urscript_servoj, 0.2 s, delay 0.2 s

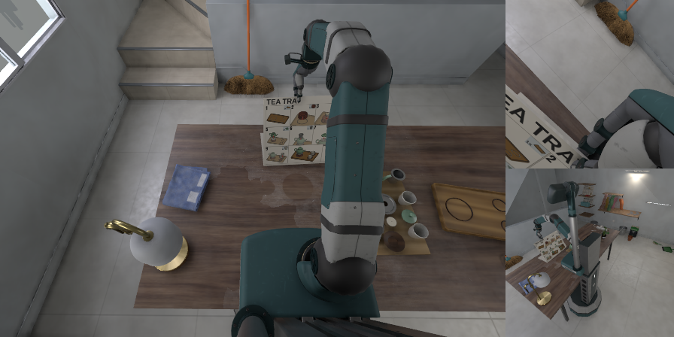R joints 2 46 68 58 -5, 664 -4 258, -49 -4 -87, 87 5 -49, 0, tips 15 38 124, 21 50 125, 5 51 125. Torso joints 663. Base. Head 0 60. Camera 7 173 848, 50 0 -87, 0 -100 0
servoj([0.0263, 0.7980, 1.1926, 1.0197, -0.0886])
rq_move(255)
set_thumb([0.015, 0.038, 0.124])
set_index([0.021, 0.050, 0.125])
set_middle([0.005, 0.051, 0.125])
set_torso([0.663])
set_base([0.000, 0.000, 0.0000])
set_head([0.0018, 1.0466])

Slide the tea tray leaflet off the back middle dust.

servoj([0.1411, 0.8077, 1.1741, 1.0264, -0.2149])
set_thumb([0.018, 0.061, 0.113])
set_index([0.020, 0.033, 0.117])
set_middle([0.005, 0.043, 0.120])
set_base([0.000, 0.000, 0.0006])
